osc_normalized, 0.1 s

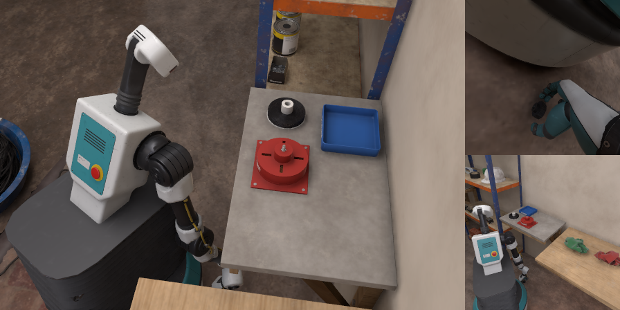R 214 -313 33, 5 -36 -93, 1 93 -36, 56, tips 15 11 124, 23 82 126, 6 83 125, -10 40 66, -22 39 60. Base. Camera -392 -823 1884, 50 40 -77, 64 -77 1

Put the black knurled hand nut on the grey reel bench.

[0.000, 0.000, 0.000, 0.000, 0.000, 0.000, -0.18, 0.000, 0.000, 0.000, 0.000, 0.000, 0.000, 0.000, 0.000, 0.000, 0.000, 0.000, 0.000, 0.000, 0.000, 0.000, 0.000, 0.000, 0.000]
